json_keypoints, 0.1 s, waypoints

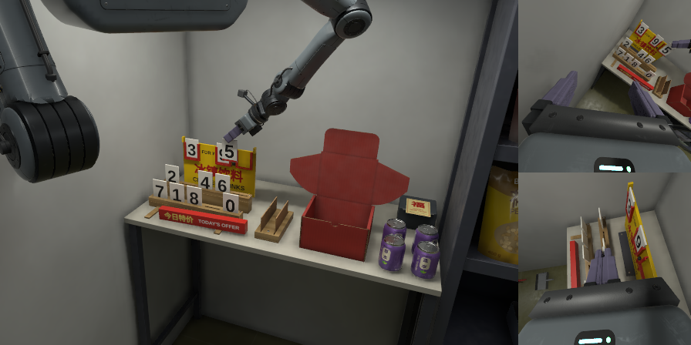R 376 -458 264, 64 37 -68, 50 -87 0, 4. L 293 98 418, 58 -50 -64, -56 -82 13, 94. Base. Camera -708 348 711, 69 -61 -39, -65 -76 4
{"right": {"points": [298.9, -502.0, 344.8, 369.7, -447.8, 263.7, 381.5, -468.2, 263.8]}, "left": {"points": [223.2, 157.6, 495.0, 261.3, 51.0, 425.5, 325.2, 144.3, 410.9]}, "base": [0.0, 0.0, 0.000]}

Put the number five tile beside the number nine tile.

{"right": {"points": [304.9, -528.3, 360.1, 377.0, -475.4, 279.4, 386.9, -492.8, 279.4]}, "left": {"points": [222.6, 157.6, 494.7, 261.1, 51.1, 425.1, 325.3, 144.4, 411.4]}, "base": [0.0, 0.0, 0.001]}
